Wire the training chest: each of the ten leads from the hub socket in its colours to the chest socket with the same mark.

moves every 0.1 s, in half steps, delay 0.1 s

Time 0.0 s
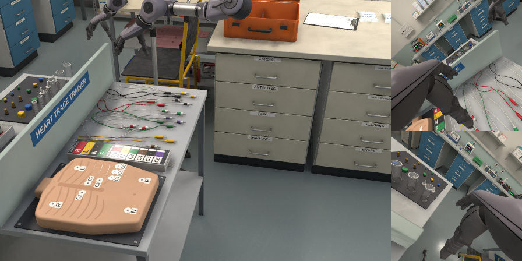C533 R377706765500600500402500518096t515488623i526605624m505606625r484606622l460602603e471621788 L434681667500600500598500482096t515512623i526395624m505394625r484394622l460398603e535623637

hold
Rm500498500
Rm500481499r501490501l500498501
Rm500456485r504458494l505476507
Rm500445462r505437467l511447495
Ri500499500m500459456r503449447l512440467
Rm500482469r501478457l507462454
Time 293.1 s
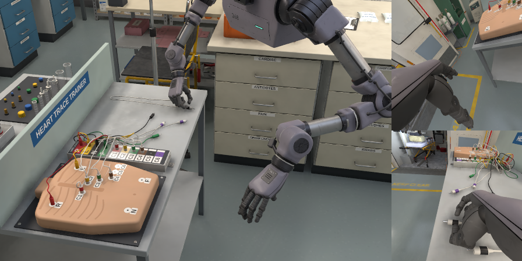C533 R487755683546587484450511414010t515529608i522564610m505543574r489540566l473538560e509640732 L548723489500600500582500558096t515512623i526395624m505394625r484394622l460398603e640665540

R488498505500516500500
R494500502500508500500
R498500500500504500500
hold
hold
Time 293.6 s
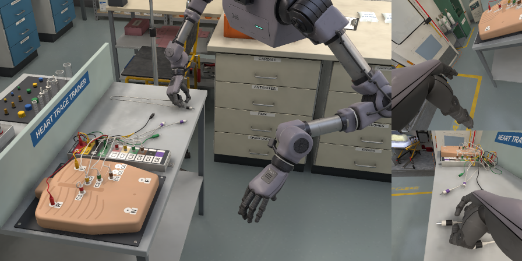C533 R485754684543587478439511421010t515529608i522564610m505543574r489540566l473538560e507638733 L548723489500600500582500558096t515512623i526395624m505394625r484394622l460398603e640665540

hold
R504502498500498500500
R508504495500494500500
R511508491500492500500
R513512489500492500500
R509516491500494500500
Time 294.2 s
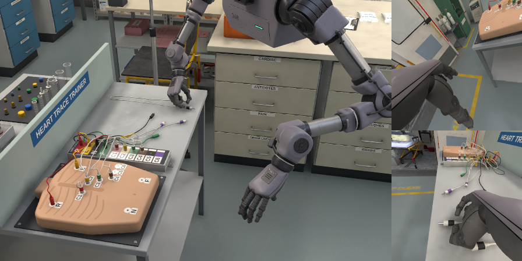C533 R486755683544587479442511420010t515529608i522564610m505543574r489540566l473538560e509639733 L548723489500600500582500558096t515512623i526395624m505394625r484394622l460398603e640665540

R506518498
R500518500
R500514500
R500508500
Rt500501500i500499500
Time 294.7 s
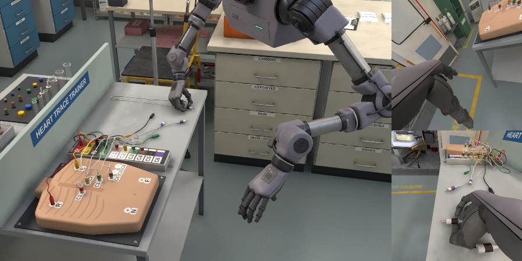C533 R487759682545587480444510418009t516529608i522564609m505543574r489540566l473538560e513645730 L548723489500600500582500558096t515512623i526395624m505394625r484394622l460398603e640665540

Rt500504500i500496500
hold
Ri500496501
R502504500t499502501i499496501
Rt499502501
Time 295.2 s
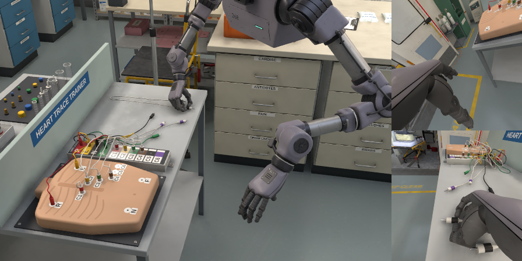C533 R487759682544587481444510418004t516532608i522560609m505543574r489540566l473538560e513645730 L548724489500600500582500558096t515512623i526395624m505394625r484394622l460398603e640665540

Rt499503501i499496501
Rt500501500i500498500
Rt500504498i500495497m500500498r500500498l500500498
Rt500508497i499492496m500500497r500500497
Ri499492496m500500497r500500497l500500497
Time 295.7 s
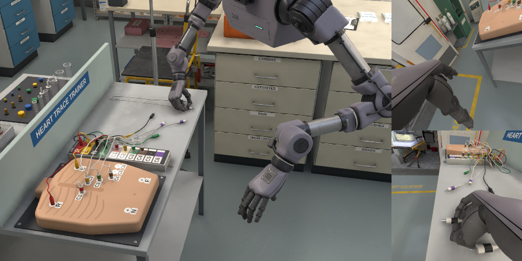C533 R487759682545587481444510418002t516533608i522556609m505544573r489540566l473538559e513645730 L548724489500600500582500558096t515512623i526395624m505394625r484394622l460398603e640665540

Rm500500497r500500497
Rm500500497r500500497l500500498
Rm500500497r500500497l500500498
hold
Rt501510497i500492496m500500497r500501497l500500498
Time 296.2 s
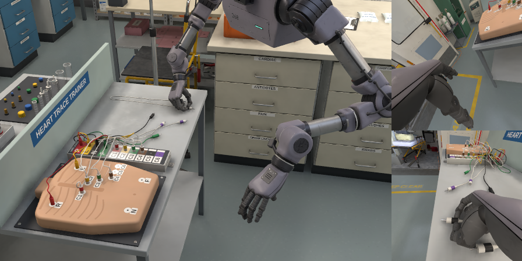C533 R487759682545587481444511418001t516534607i522555609m505544568r489540560l473538555e514645730 L548724489500600500582500558096t515512623i526395624m505394625r484394622l460398603e640665540

R500494500t501512495i499489494m500500497l500501498
R498480498t501513495m500500497r500501498l500501498
R493460488500498504500t501511495i499490495m500501497r500501498l500501498
R486446475498496506500t502507497i500494497l500501498
R475444450497492512500t503505498i500495498r500501499
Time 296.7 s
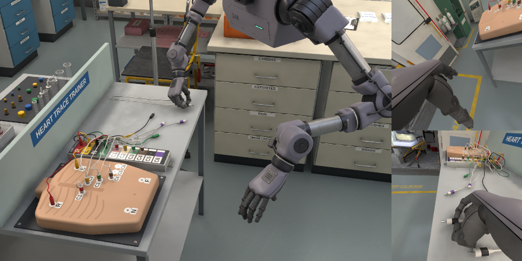C533 R486754681543588481444510417000t514534608i522555609m505544563r488542557l473539552e510640733 L548723489500600500582500558096t515512623i526395624m505394625r484394622l460398603e640665540

R461446424497488516500r500501499l500501499
R456450411497488520500t502506498
R456450409495488520500t501508497i499494497
R458454409494486524500t501509496i499493496
R458458407494484526500t502510495i499492495
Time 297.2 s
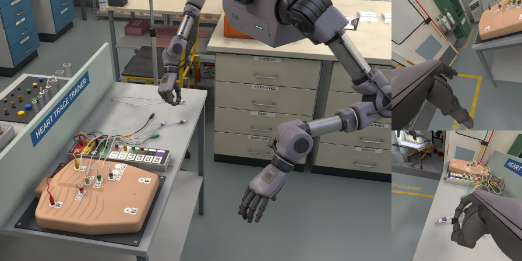C533 R476740661531594483453499412001t514534608i522555609m505545563r488543556l472540551e504634734 L548723489500600500582500558096t515512623i526395624m505394625r484394622l460398603e640665540

R462466406494484530500t503512494i499490494
R466472408494482532500t503513494
R474482415494480534500i499489493
R479488421494480534500
R481492425494480532500
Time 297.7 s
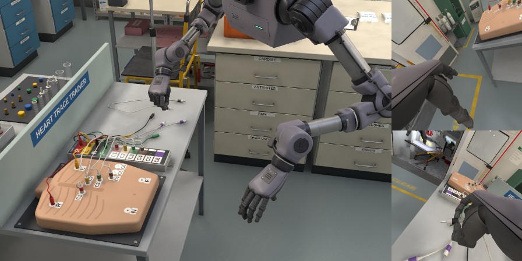C533 R466733637506598481471484406000t513535608i522555609m505545563r488543556l472540551e518654725 L548723489500600500582500558096t515512623i526395624m505394625r484394622l460398603e640665540

R481492425494480532500t503511495i499491495
R481494425494480532500t503512494i499489493
R481494423494480532500t503511495i499491494
R483496425494482532500t503509495i499492495
R483496425494480532500t503508496i499493496
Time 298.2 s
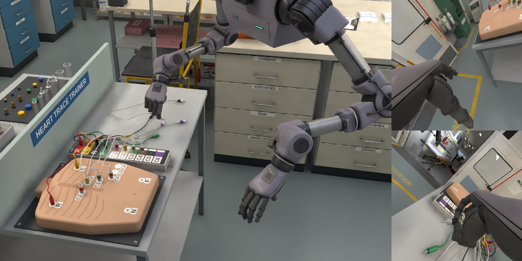C533 R460731617481595475495474404000t513535608i522555609m505545563r488543556l472540551e530675703 L548723489500600500582500558096t515512623i526395624m505394625r484394622l460398603e640665540

R485498427494480532500t503507497i499494497
R487500431496480532500t503506497i500495497
R489502431496480534500t503508497i500494497
R489504431494480532500t502506497
R490504433494480532500i500495497
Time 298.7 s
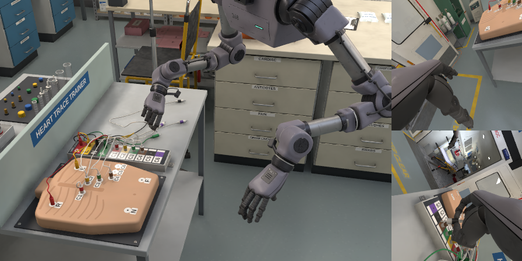C533 R455730598459585466521472406001t514534608i522555609m505545563r488543556l472540551e536685680 L548723489500600500582500558096t515512623i526395624m505394625r484394622l460398603e640665540

R490506435494482530500
R493522448496486524500
R494540466497490516500t502506498i500495498
R497540486t502507497
R500530498500498502500t502506498
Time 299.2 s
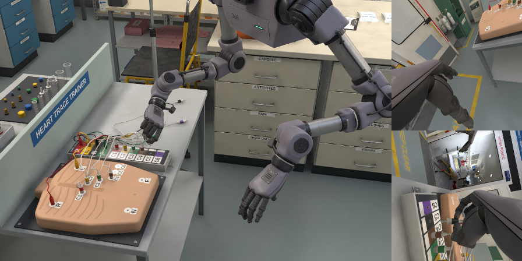C533 R452736584447573457538475411001t514534608i522555609m505545563r488543556l472540551e535688665 L548723489500600500582500558096t515512623i526395624m505394625r484394622l460398603e640665540

R502516500
R500506502
hold
hold
R502506500496500496500
R504514502492500495500
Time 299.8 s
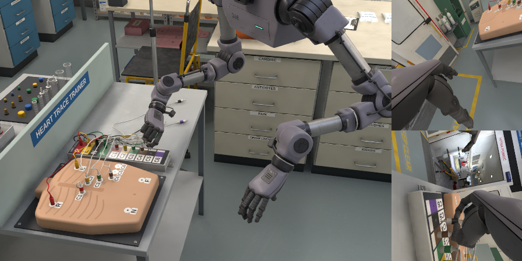C533 R452739584447573457539475411001t514534608i522555609m505545563r488543556l472540551e534688665 L548723489500600500582500558096t515512623i526395624m505394625r484394622l460398603e640665540

R500516500
R498512496498500498500
R495508490
R498508494
R502504500
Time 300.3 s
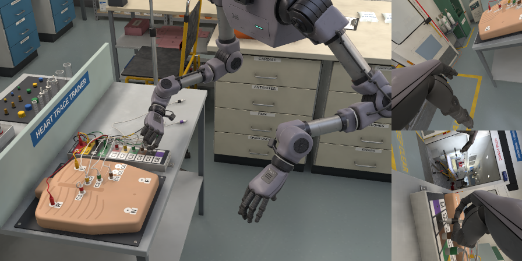C533 R452742583449573454538471412001t514534608i522555609m505545563r488543556l472540551e532689666 L548723489500600500582500558096t515512623i526395624m505394625r484394622l460398603e640665540

R509502507
R511502509
R511502509
R511502509t502507497i500494497
R511502509t502508496i499493496
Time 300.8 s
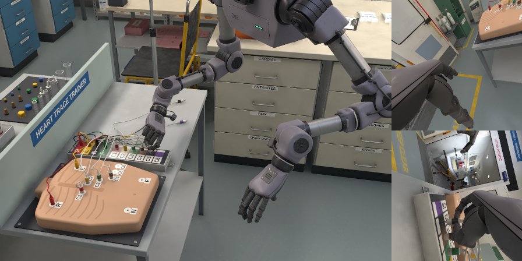C533 R454742584449573454538471412001t514534608i522555609m505545563r488543556l472540551e533688667 L548723489500600500582500558096t515512623i526395624m505394625r484394622l460398603e640665540

Rt502509495i499492495
Rt503507497i500494497
hold
hold
R502506502t503508496i499492496
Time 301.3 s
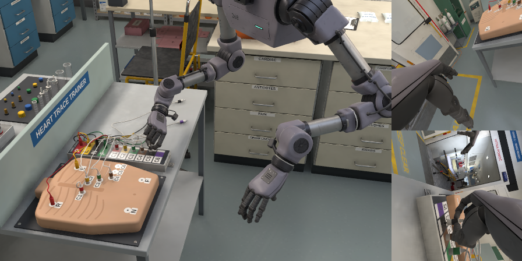C533 R455742585449573454538471412001t514534608i522555609m505545563r488543555l472540551e534688668 L548723489500600500582500558096t515512623i526395624m505394625r484394622l460398603e640665540

R502510502t503513494i499488493m500500501r500500501l500500501
R502516504496500498500t505519490i499483489
R502520506494500496500t505522488i498481486
R501524510494500494500t506524486i498479484l500500499
R501526510496500494500t508525484i498476481m500500499
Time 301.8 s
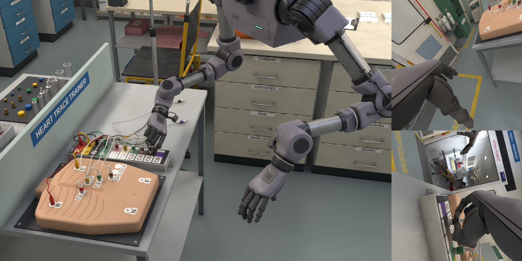C533 R455745586450572452538468413000t512536608i522556610m505545564r488543556l472540552e533688669 L548723489500600500582500558096t515512623i526395624m505394625r484394622l460398603e640665540

R501522510496500496500t509526483i498474479r500500499
R503522510t509525484i498474479
Rt509524485
R507520508
R507520510
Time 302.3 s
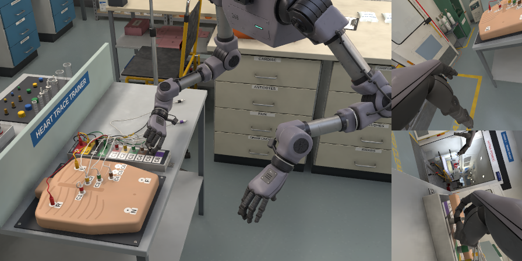C533 R455747586451571449536463414000t509539606i522558611m505545563r488543555l472540551e530688671 L548723489500600500582500558096t515512623i526395624m505394625r484394622l460398603e640665540

R507518512
hold
R505518512
hold
hold
R502510506t510521487i498473480
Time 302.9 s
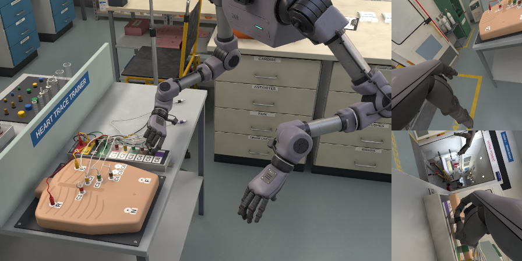C533 R455747586451571449536463414000t509540606i522558611m505545563r488543555l472540551e530688672 L548723489500600500582500558096t515512623i526395624m505394625r484394622l460398603e640665540

R500502500t509517491i498477484l500501500
R498500500t508513494i498481488m500501499r500501499l500501499
R498498500t508510495i499483490
Rt507506497i499489493m500500502r500499502l500499502
Rt505498500i500499497m500498507r500499505l500499504
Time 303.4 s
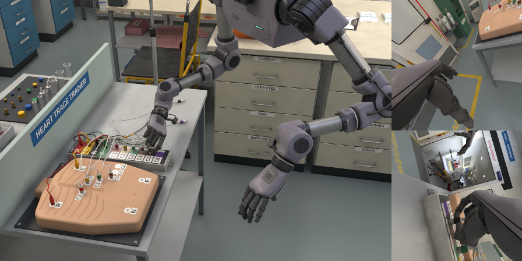C533 R455746586452572450536464414000t510538608i522557611m505546562r488544555l472541550e530688671 L548723489500600500582500558096t515512623i526395624m505394625r484394622l460398603e640665540

Rt504492502i501507499m500499507r500498508l500498506
Rt504491502i501508499m500498509
R498500500500500498500t503492500i501507499m500500508r500499507l500499505
Rt501497499i500503500m500500508r500498507l500499504
R500500498500500500500i500500501r500499504
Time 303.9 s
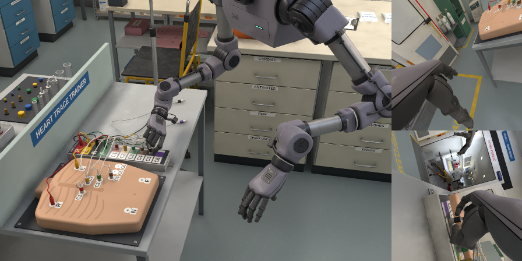C533 R455746586452572450536464414010t516528609i523565609m505543573r489541565l473538558e530688671 L548723490500600500582500558096t515512623i526395624m505394625r484394622l460398603e640665540

Ri500499501m500502505r500499502
R502498498502500502500i500499500
R506492500506500506500m500502503
R516482505513500509500r500500499
R523476513519500511500t500499500i500501500m500501500r500500498
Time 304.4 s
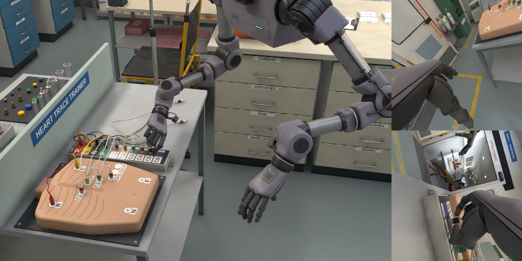C533 R456745587450572452538468413011t515529608i522564610m505544578r489540568l473538559e532688671 L548723489500600500582500558096t515512623i526395624m505394625r484394622l460398603e640665540

R520474527524496506500m500499497
R512474537528494496500
R503478544529492486500m500499497
R495486544527492478500
R491492545526492474500
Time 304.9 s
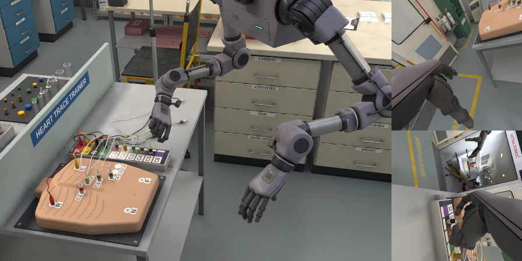C533 R460739596455583466542486410012t515528608i523565610m505544575r489540566l473538559e539686671 L548723489500600500582500558096t515512623i526395624m505394625r484394622l460398603e640665540

R491494547526492474500
R491500545526492474500
R493504545524492472500
R491504545524492472500
R491504547524492474500
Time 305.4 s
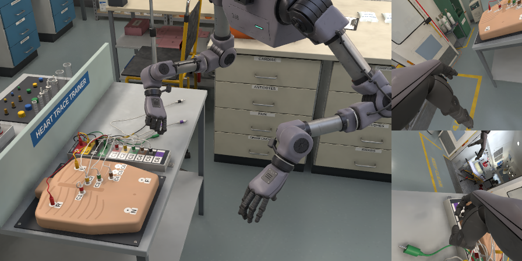C533 R459739609478596485546496411012t515527608i523565610m505544574r489540566l473538559e525687677 L548723489500600500582500558096t515512623i526395624m505394625r484394622l460398603e640665540

R493506545526492474500
R493506545526490472500
R493506543524490474500
R491508543524492474500
R493514545526492474500
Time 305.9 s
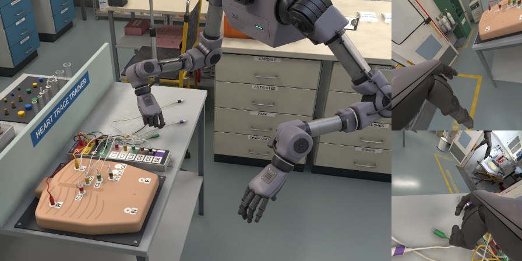C533 R458741621502600506553505416012t515527608i523565610m505544574r489540566l473538559e511687678 L548723489500600500582500558096t515512623i526395624m505394625r484394622l460398603e640665540

R493518545524492474500
R493526545524492474500
R493534545524492474500
R494536538523492478500
R496532532519492481500
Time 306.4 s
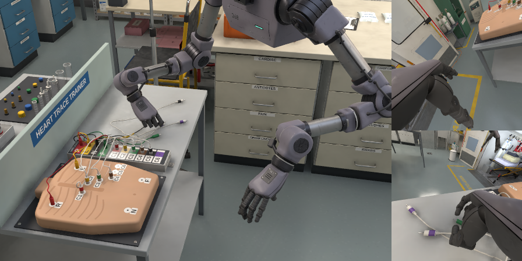C533 R457747634523593529561509421012t515527608i523565610m505544574r489540566l473538559e499686672 L548723489500600500582500558096t515512623i526395624m505394625r484394622l460398603e640665540

R497522522513494487500
R499512514509498491500
R500506506
hold
hold
